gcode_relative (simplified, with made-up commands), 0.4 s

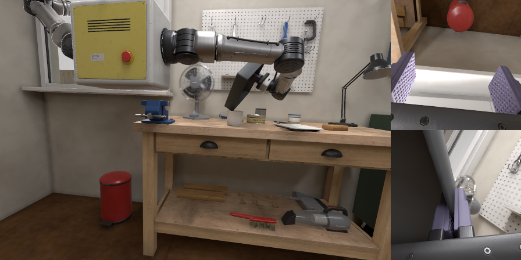R 438 -522 1168, 17 85 51, 63 -49 61, 3. L 416 417 1325, 0 0 -100, 0 100 0, 94. Base. Camera -631 -401 998, 97 18 -15, 19 -98 4

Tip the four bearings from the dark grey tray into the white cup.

T1 G91 G1 X-2.2 Y-11.5 Z-6.4 A2.8 B-0.6 C-0.1 S0.1
